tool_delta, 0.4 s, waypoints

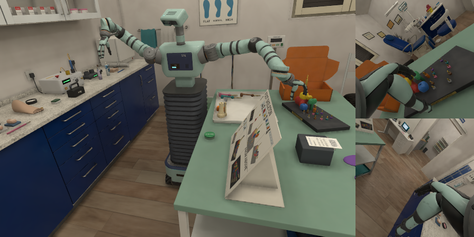R -474 204 1421, 0 100 0, -27 0 -96, 81, tips 13 -10 103, 18 89 104, 3 90 105. L 636 462 1132, 20 98 5, -94 20 -26, 72, tips 13 3 104, 18 -81 105, 3 -81 105. Base. Camera 600, -3 44 90, 100 8 0

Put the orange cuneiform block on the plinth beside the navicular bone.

R500499500500500500500t500500500 L441610478501489452500t500500500i500500500m500500500 B500500500
